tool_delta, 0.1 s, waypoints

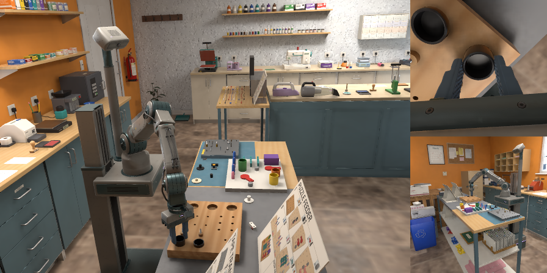R -125 752 1002, -1 100 0, -81 -1 -59, 38. Base. Camera 814, -1 34 94, 100 4 0

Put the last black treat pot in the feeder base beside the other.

R500500502500500499490 B500500500
